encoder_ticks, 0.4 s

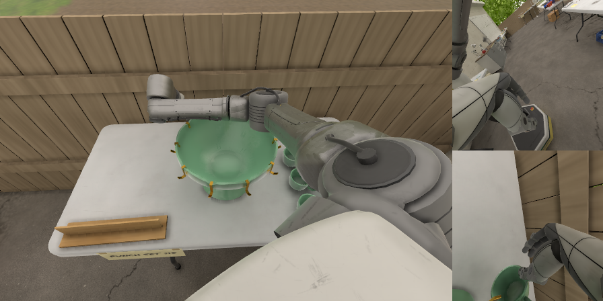R joints 53 38 -59 79 33 -96 42, 706 -330 145, -39 -48 -79, 92 -20 -33, 31, tips 15 27 134, 26 74 135, 7 74 135, -11 43 71. L joints 96 69 -90 116 127 -104 -137, 484 300 352, 0 0 -100, 93 -37 0, 21, tips 14 -25 134, 16 -76 135, 7 -47 80, -11 -43 71. Torso joints 773. Base. Head -38 50. Camera 118 -46 726, 50 -39 -77, -61 -79 0
2654,2485,1375,2947,2428,954,2530,31,15,27,134,26,74,135,7,74,135,-11,43,71,3140,2829,1027,3370,3499,859,491,21,14,-25,134,16,-76,135,7,-47,80,-11,-43,71,773,0,0,2048,1620,2621

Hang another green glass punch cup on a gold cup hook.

2609,2555,1507,2946,2511,1081,2522,31,15,27,134,26,74,135,7,73,135,-11,44,71,3140,2830,1027,3372,3499,860,492,20,15,-24,134,16,-76,135,7,-47,80,-11,-44,71,773,0,0,2048,1620,2621
